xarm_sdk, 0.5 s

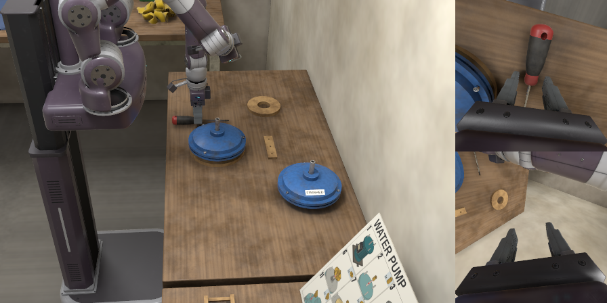R 413 32 362, 30 81 -50, -32 58 75, 56. L 311 162 30, 1 -1 -100, -3 100 -1, 46. Base. Camera 261 -1403 1080, 8 79 -61, 100 -9 2
right.set_servo_cartesian([413.5, 31.5, 361.6, 123.7, 25.9, 176.1])
right.set_gripper_position(504)
left.set_servo_cartesian([310.9, 161.9, 30.4, -179.7, 0.5, -178.5])
left.set_gripper_position(415)
base.move(0.0, 0.0, 0.0)

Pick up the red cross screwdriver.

right.set_servo_cartesian([413.7, 31.7, 361.5, 123.7, 25.9, 176.1])
left.set_servo_cartesian([310.0, 162.7, 11.7, -179.7, 0.7, -178.5])
base.move(0.1, 0.0, 0.0)
